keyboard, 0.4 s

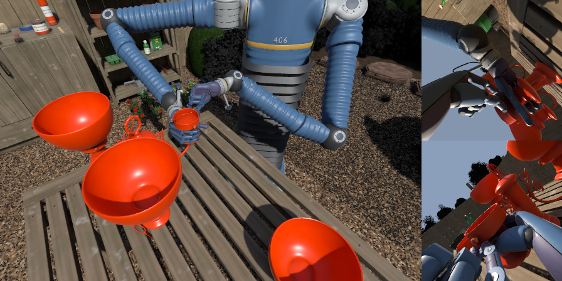R -58 491 543, 83 1 -56, -56 -1 -83, 22, tips 19 10 147, 24 51 141, 6 43 138, -10 54 137. L -72 451 610, -28 3 -96, 96 5 -28, 0, tips 23 -28 144, 27 -50 144, 5 -31 67, -8 -29 61. Camera 651, -2 70 71, 100 3 0

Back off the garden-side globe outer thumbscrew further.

R> x13 thumb -1 0 -1 index 0 2 1 ring 1 -1 -1 L> d4 f1 s1 i12 j27
